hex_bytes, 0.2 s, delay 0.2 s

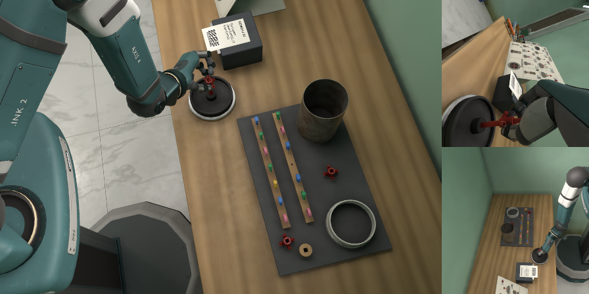R -98 847 503, 51 86 10, 11 -18 98, 15, tips 16 28 125, 20 55 125, 4 62 111. Base. Camera 945, -8 93 36, 100 8 0

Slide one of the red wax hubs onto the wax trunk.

85C7DB8A17D47C77FAFEF800800800800800800800800800800800800
